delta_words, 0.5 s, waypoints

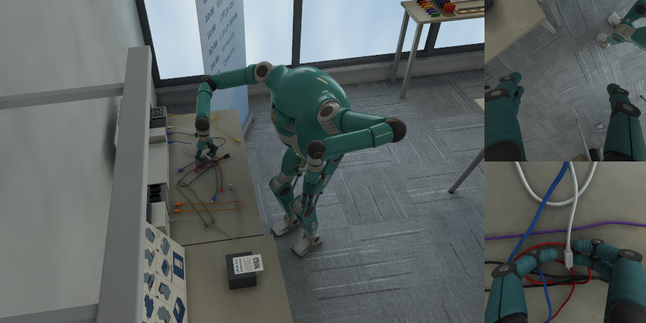R -262 1555 1681, -1 100 5, 75 -2 66, 21, tips 0 -20 130, 12 18 131, -12 19 131. L 220 1317 1192, 0 100 -1, 42 1 91, 126, tips 0 75 145, 12 -74 147, -12 -74 147. Base. Camera 2312, -3 69 73, 100 5 0

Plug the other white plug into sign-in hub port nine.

R right 0 close 16t500508500i500491500m500491500 L right 0 B500500500
